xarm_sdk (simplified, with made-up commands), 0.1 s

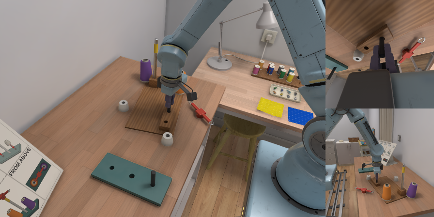R 494 -129 70, 0 0 -100, -17 -99 0, 10. Camera 279 464 587, 28 -70 -65, -91 -41 6
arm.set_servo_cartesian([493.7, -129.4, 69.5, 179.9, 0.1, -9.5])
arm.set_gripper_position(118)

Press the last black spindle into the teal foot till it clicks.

arm.set_servo_cartesian([494.0, -124.3, 96.5, 179.9, 0.0, -9.5])
arm.set_gripper_position(2)
